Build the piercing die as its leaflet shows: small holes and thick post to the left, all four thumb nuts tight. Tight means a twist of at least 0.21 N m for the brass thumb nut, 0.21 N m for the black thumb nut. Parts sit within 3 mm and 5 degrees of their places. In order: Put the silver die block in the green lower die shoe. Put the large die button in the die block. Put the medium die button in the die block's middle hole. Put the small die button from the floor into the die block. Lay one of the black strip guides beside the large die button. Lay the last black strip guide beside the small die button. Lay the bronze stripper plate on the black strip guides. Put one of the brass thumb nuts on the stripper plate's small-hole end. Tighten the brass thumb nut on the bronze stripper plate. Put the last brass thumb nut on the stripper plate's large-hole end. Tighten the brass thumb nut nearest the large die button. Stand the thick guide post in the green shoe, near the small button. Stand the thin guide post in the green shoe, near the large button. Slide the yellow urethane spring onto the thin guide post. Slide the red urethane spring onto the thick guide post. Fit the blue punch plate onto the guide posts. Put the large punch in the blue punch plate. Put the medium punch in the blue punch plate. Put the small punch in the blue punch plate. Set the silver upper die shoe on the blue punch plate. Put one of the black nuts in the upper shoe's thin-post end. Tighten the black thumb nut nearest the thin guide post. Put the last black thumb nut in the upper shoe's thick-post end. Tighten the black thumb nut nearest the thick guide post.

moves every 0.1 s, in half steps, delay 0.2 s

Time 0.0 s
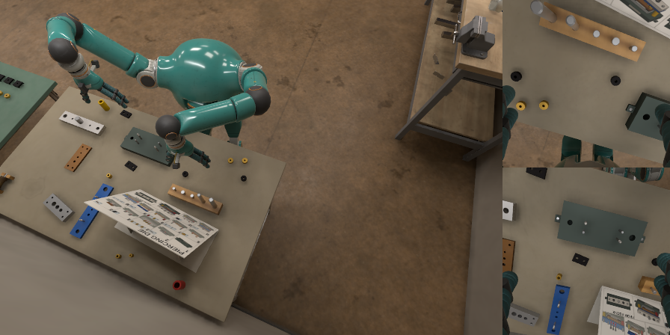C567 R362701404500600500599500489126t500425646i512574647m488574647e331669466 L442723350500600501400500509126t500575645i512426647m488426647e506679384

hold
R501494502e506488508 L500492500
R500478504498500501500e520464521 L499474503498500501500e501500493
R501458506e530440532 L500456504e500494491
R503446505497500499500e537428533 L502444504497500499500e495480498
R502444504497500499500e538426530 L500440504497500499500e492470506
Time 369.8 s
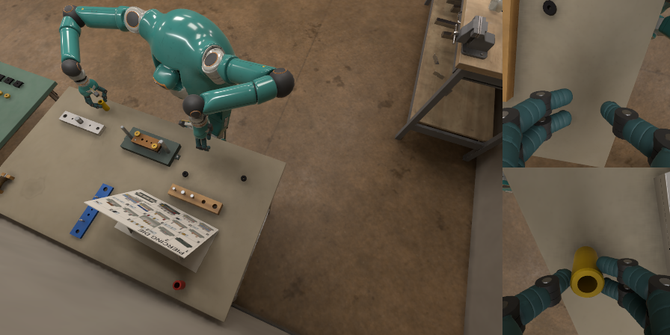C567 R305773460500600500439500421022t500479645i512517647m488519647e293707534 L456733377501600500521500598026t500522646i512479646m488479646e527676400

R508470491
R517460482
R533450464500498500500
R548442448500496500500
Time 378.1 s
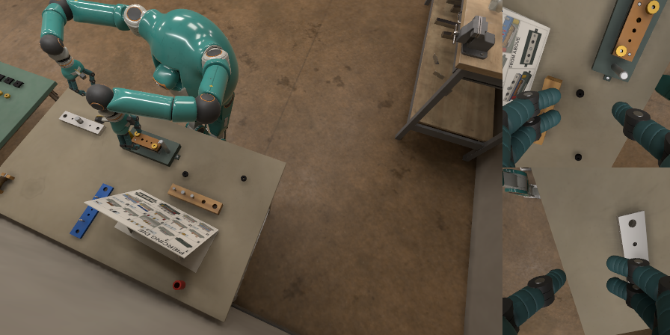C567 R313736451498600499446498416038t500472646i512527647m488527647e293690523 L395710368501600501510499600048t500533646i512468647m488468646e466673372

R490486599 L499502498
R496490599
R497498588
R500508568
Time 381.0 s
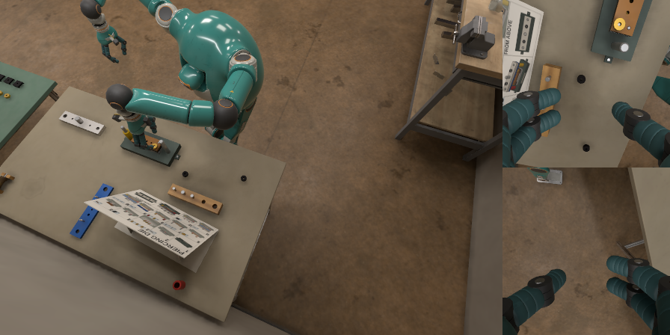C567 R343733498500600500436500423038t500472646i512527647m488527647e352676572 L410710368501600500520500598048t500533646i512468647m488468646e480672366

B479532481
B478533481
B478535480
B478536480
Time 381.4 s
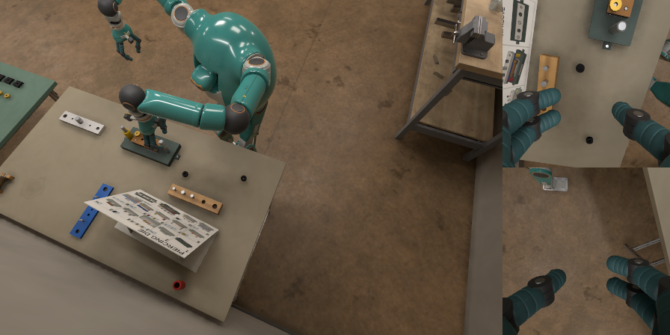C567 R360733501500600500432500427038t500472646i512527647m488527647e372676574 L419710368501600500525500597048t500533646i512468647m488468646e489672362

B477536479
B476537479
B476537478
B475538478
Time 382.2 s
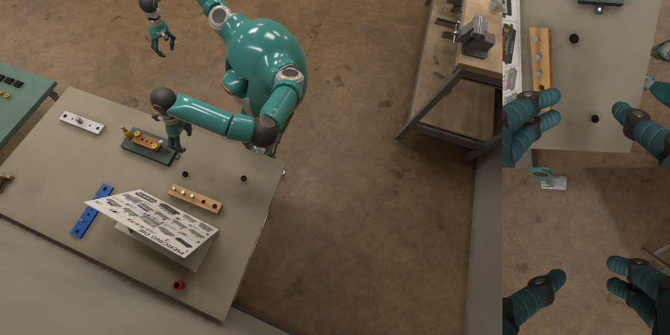C567 R400733505500600500423500436038t500472646i512527647m488527647e422676575 L442710365501600500538500593048t500533646i512468647m488468646e510672350

B474540476
B473541477
B473541477
B474541476
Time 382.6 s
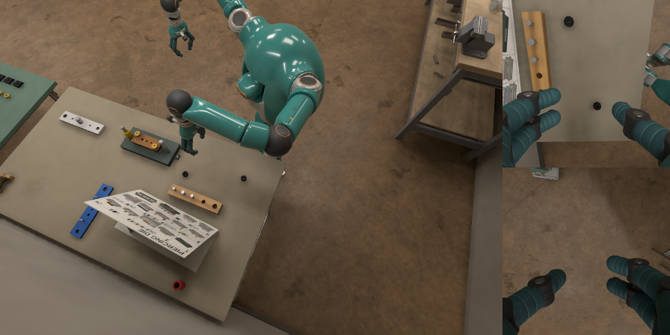C567 R422733504500600500419500442038t500472646i512527647m488527647e449676573 L454710362501600500545500590048t500533646i512468647m488468646e521672342

B474541476
B474541477
B474541477
B475540477
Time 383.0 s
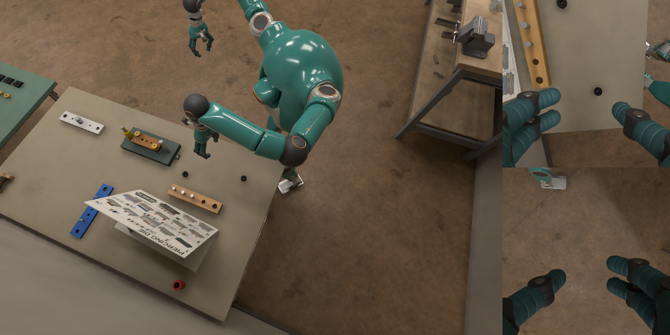C567 R445733502500600500415500448038t500472646i512527647m488527647e477676569 L466710358501600500551500586048t500533646i512468647m488468646e531672333

B475540477
B474540477
B475539478
B476538478
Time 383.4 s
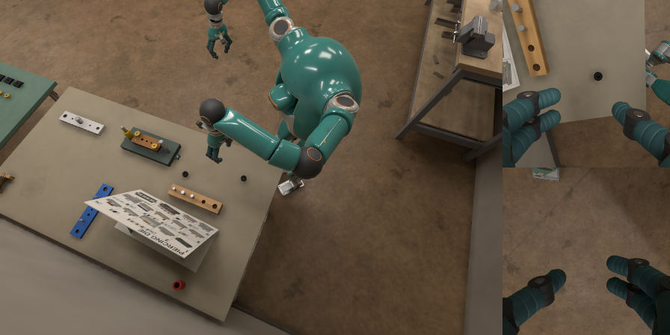C567 R467733499500600500411500454038t500472646i512527647m488527647e503676563 L477710353501600500557500582048t500533646i512468647m488468646e541672324

B476537478
B476536479
B477536480
B478535480
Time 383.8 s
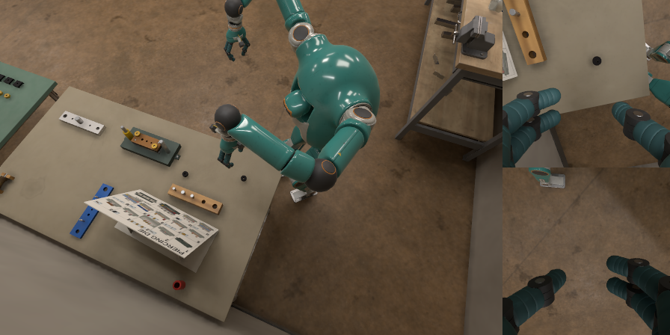C567 R487733494500600500408500460038t500472646i512527647m488527647e528676556 L487710348501600500562500578048t500533646i512468647m488468646e549672314

B478534480
B479532481
B479531482
B480531483
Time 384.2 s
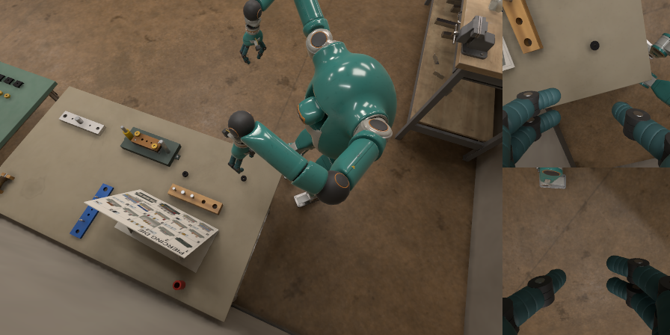C567 R505733488500600500406500466038t500472646i512527647m488527647e550676548 L497710343501600500567500574048t500533646i512468647m488468646e556672305

B481530483
B482528484
B483526485
B484524486
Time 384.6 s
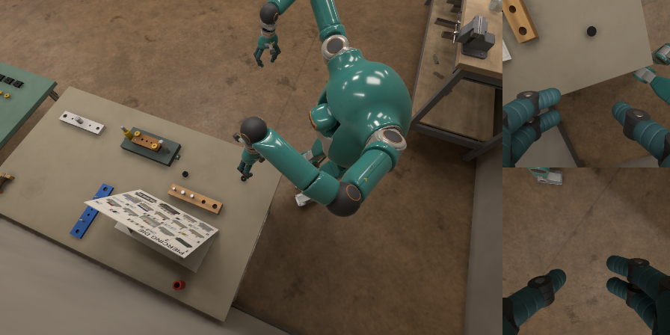C567 R519733484500600500405500470038t500472646i512527647m488527647e569676539 L504710339500600500570500571048t500533646i512468647m488468646e562672297

B485523486
B486522487
B487520488
B488519489
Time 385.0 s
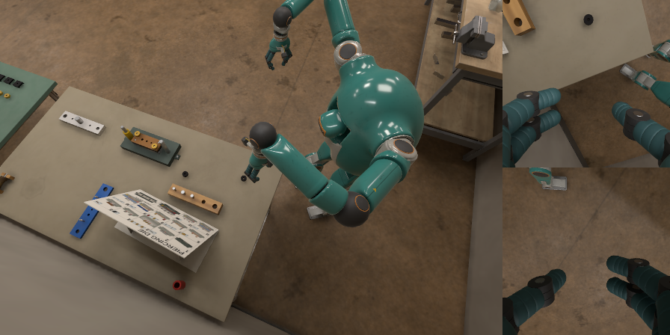C567 R532733479500600500403500474038t500472646i512527647m488527647e584676532 L510710334501600500573500568048t500533646i512468647m488468646e566672290

B489517491
B490515492
B491513492
B492512493
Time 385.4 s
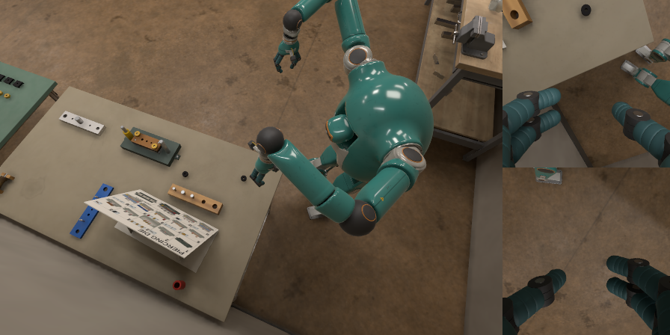C567 R541733474500600500403500478038t500472646i512527647m488527647e595676526 L515710331501600500576500565048t500533646i512468647m488468646e569672285

B493510494
B494508495
B496506496
B497505497
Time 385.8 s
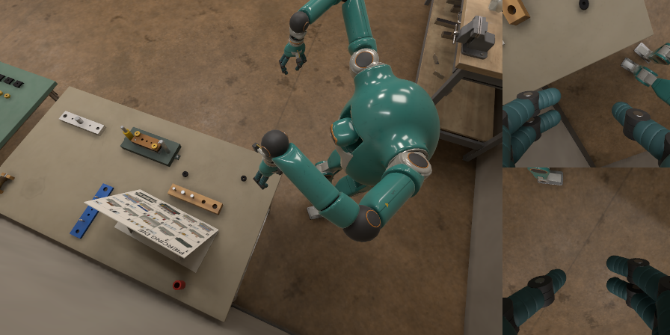C567 R548733471500600500402500480038t500472646i512527647m488527647e602676522 L518710328500600500577500564048t500533646i512468647m488468646e571672281

hold
hold
B501503499
B503506498
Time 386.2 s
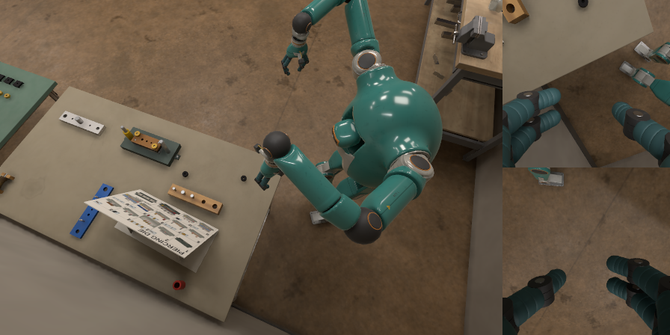C567 R549733470500600500402500481038t500472646i512527647m488527647e605676520 L519710327500600500578500563048t500533646i512468647m488468646e572672280

B506510497
B509514495
B511518493
B513521492
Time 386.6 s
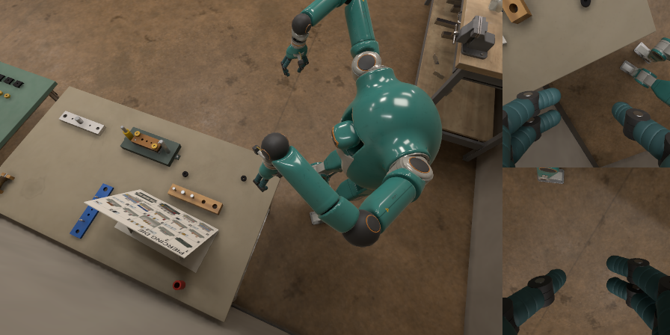C567 R549733467500600500402500481038t500472646i512527647m488527647e605676518 L517710325500600500578500562048t500533646i512468647m488468646e570672278

B514524492
B516527491
B518530489
B520532488
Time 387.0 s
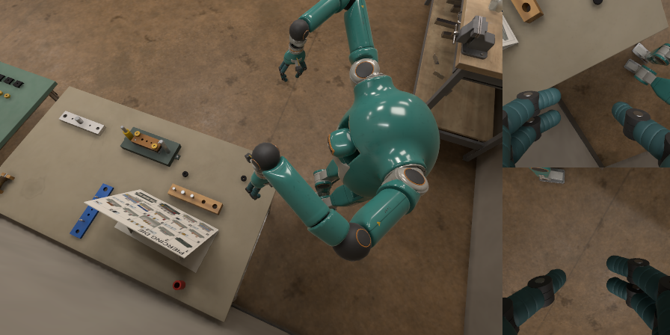C567 R546733459500600500401500484038t500472646i512527647m488527647e603676509 L510710318500600500580500561048t500533646i512468647m488468646e563672270

B521534488
B522535487
B522536487
B523537487
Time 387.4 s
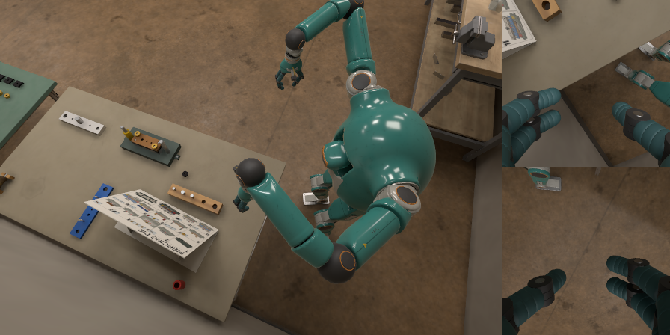C567 R541733447500600500401500487038t500472646i512527647m488527647e601676495 L501710307501600500582500558048t500533646i512468647m488468646e552672257

B523538486
B523538486
B522537487
B522536487
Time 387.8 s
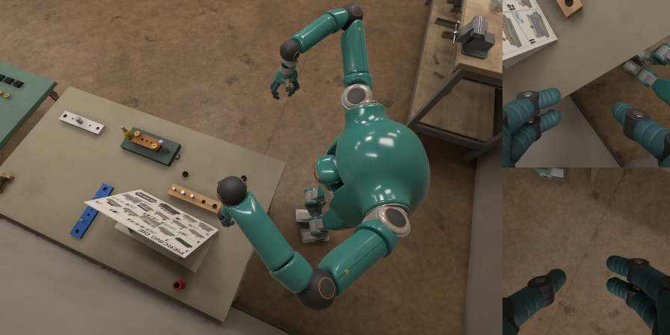C567 R535733433500600500400500492038t500472646i512527647m488527647e597676479 L489710295501600500584500554048t500533646i512468647m488468646e539672243

B521534487
B520533488
B519531489
B518529490
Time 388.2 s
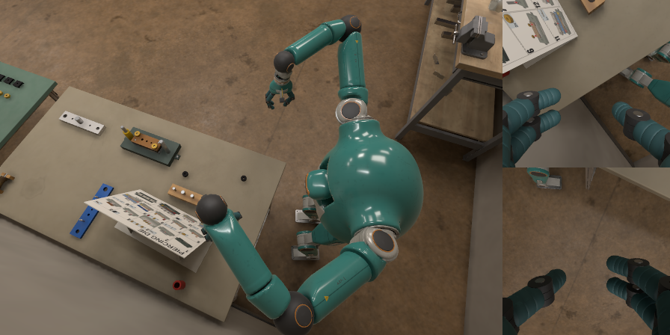C567 R529733420500600500400500496038t500472646i512527647m488527647e593676463 L478710284501600500586500551048t500533646i512468647m488468646e525672230

B516526491
B514523492
B512520492
B510516494
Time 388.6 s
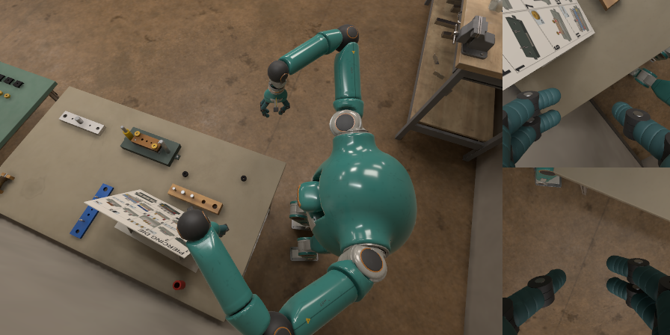C567 R524733410500600500400500499038t500472646i512527647m488527647e588676451 L468711276501600500588500548048t500533646i512468647m488468646e513672220

B507512496
B505508497
B503505498
hold
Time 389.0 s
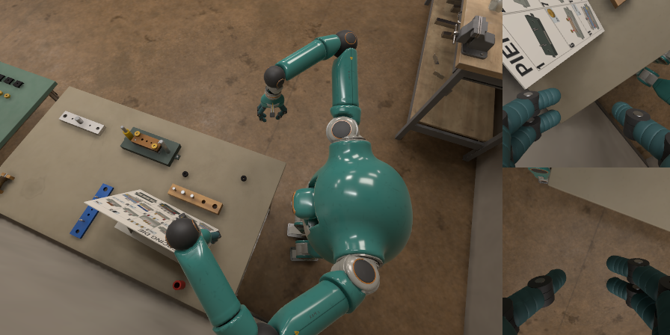C567 R521733405500600500400500500038t500472646i512527647m488527647e586676444 L463711271501600500588499547048t500533646i512468647m488468646e507672215

hold
hold
L493482495500502500500
L478466484500504500500e505480510
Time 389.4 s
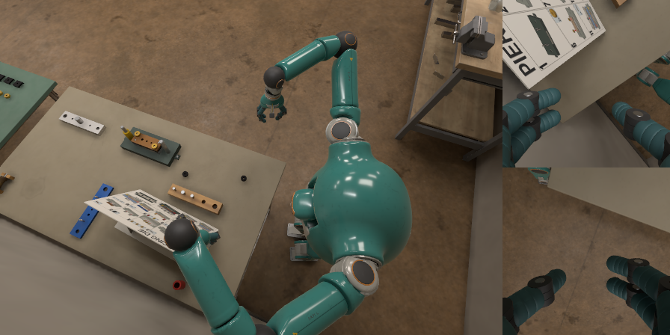C567 R521733405500600500400500501038t500472646i512527647m488527647e586676443 L463710271501600500589500546048t500533646i512468647m488468646e506672214

L453468468500512500500e503480514
L429480452500518500500e494490521
L419494443500520500500
L419502443498518502500
